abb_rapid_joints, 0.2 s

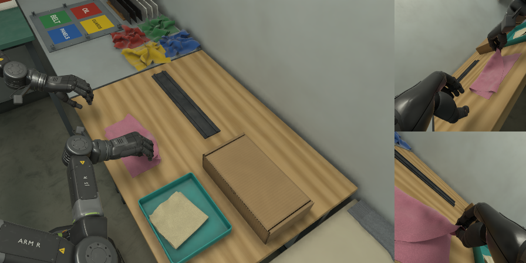R joints 42 27 -77 112 -16 -86 77, 474 -69 61, 44 -11 -89, 90 0 44, 0, tips 16 47 121, 21 57 125, 4 55 124, -13 52 122, -28 54 110. L joints 74 79 -116 132 -29 -30 102, 383 219 97, 41 -22 -88, -78 42 -47, 30, tips 15 -25 125, 21 -69 126, 4 -70 125, -13 -70 122, -28 -72 109. Torso joints 368. Base. Camera 298 -649 841, 36 55 -76, 84 -54 0
T_ROB_R: MoveAbsJ [42.1,27.4,-76.7,112.2,-16.0,-86.1,76.8], vmax, fine, tool0;
T_ROB_R: g_MoveTo 0.0;
T_ROB_R: Set_thumb [15.8,46.7,121.0];
T_ROB_R: Set_index [21.5,56.6,125.3];
T_ROB_R: Set_middle [3.9,54.9,123.8];
T_ROB_R: Set_ring [-12.9,51.7,121.8];
T_ROB_R: Set_little [-27.6,53.6,109.5];
T_ROB_L: MoveAbsJ [74.5,78.9,-115.6,131.5,-28.9,-29.9,101.6], vmax, fine, tool0;
T_ROB_L: g_MoveTo 29.7;
T_ROB_L: Set_thumb [15.0,-24.7,124.7];
T_ROB_L: Set_index [21.2,-69.2,125.5];
T_ROB_L: Set_middle [4.2,-69.7,125.3];
T_ROB_L: Set_ring [-12.7,-69.7,121.9];
T_ROB_L: Set_little [-27.6,-71.9,109.1];
Set_torso [367.6];
Set_base [0.0,0.0,0.0];

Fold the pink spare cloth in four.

T_ROB_R: MoveAbsJ [39.3,27.8,-79.1,112.3,-23.3,-85.7,80.0], vmax, fine, tool0;
T_ROB_R: Set_thumb [17.2,58.3,115.9];
T_ROB_R: Set_index [20.3,44.7,120.4];
T_ROB_R: Set_middle [4.4,51.6,122.5];
T_ROB_R: Set_little [-27.7,53.6,109.5];
T_ROB_L: g_MoveTo 29.8;
T_ROB_L: Set_thumb [15.2,-24.9,124.7];
T_ROB_L: Set_middle [4.2,-69.7,125.2];
T_ROB_L: Set_ring [-12.7,-69.3,121.9];
T_ROB_L: Set_little [-27.7,-71.6,109.1];
